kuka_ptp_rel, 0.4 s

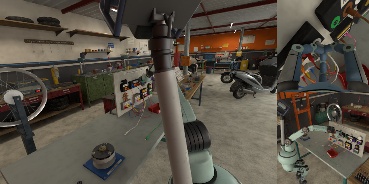R joints 46 42 44 -138 -46 -78, 629 -496 1049, 74 -19 -65, -67 -36 -65, 1, tips 0 -5 129, 8 5 133, -9 6 132. Torso joints 142. Base. Camera -187 489 1333, 63 -72 -28, -76 -65 -5

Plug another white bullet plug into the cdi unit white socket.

PTP_REL {A1 -0.88, A2 2.47, A3 -4.83, A4 -2.22, A5 -1.31, A6 3.02}
GRIP(0.0)
